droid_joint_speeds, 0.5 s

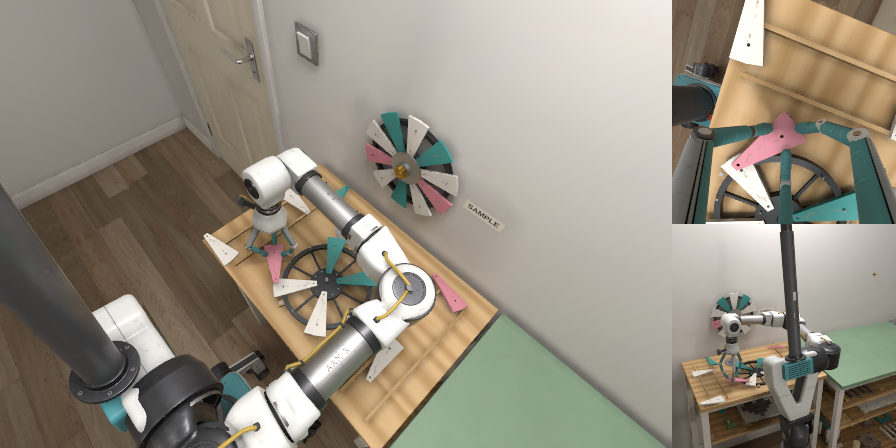R joints 106 9 -83 98 -83 93 -80, 434 136 47, -6 6 -100, 98 -19 -7, 37, tips 0 -24 197, 20 13 198, -22 16 198. Torso joints 183. Camera 223 -313 867, 40 39 -83, 71 -71 1

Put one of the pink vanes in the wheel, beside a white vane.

[-0.02, 0.13, 0.02, 0.14, -0.10, 0.10, -1.46, 0.87, 0.000, 0.000, 0.000, 0.000, 0.000, 0.000, 0.000, 0.000, 0.000, 0.001]
